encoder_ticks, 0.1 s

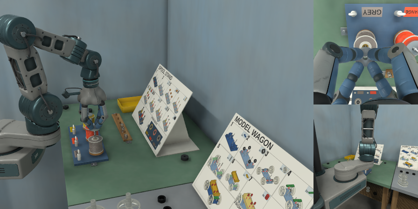R joints 12 -55 -18 143 0 55 -17, 375 107 945, 0 0 -100, 50 87 0, 18, tips 0 -19 156, 18 0 156, 0 18 156, -19 0 157. Torso joints 570. Base. Camera 579 -1131 1544, 3 92 -39, 100 -4 0
2182,1426,1844,3677,2051,2674,1851,18,0,-19,156,18,0,156,0,18,156,-19,0,157,570,0,0,2048

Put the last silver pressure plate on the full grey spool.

2204,1395,1864,3677,2049,2651,1861,3,0,-15,154,11,0,153,0,11,153,-11,0,153,570,0,0,2048
